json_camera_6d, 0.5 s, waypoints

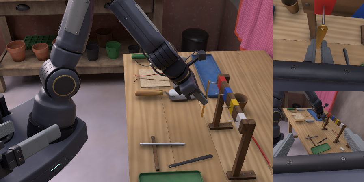R -178 65 491, 54 -31 78, 82 -1 -57, 110. L 223 27 1003, 64 59 49, 6 60 -80, 10. Camera 773, 0 -80 -60
{"right": {"position": [-0.178, 0.065, 0.491], "rotation": [-0.185, -0.949, -0.255, 0.824, -0.008, -0.567], "gripper": 0.110}, "left": {"position": [0.223, 0.027, 1.003], "rotation": [0.767, -0.539, -0.347, 0.058, 0.598, -0.799], "gripper": 0.010}}

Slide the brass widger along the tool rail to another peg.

{"right": {"position": [-0.178, 0.065, 0.491], "rotation": [-0.186, -0.949, -0.254, 0.823, -0.009, -0.568], "gripper": 0.110}, "left": {"position": [0.235, 0.029, 1.004], "rotation": [0.766, -0.540, -0.348, 0.058, 0.598, -0.800], "gripper": 0.000}}
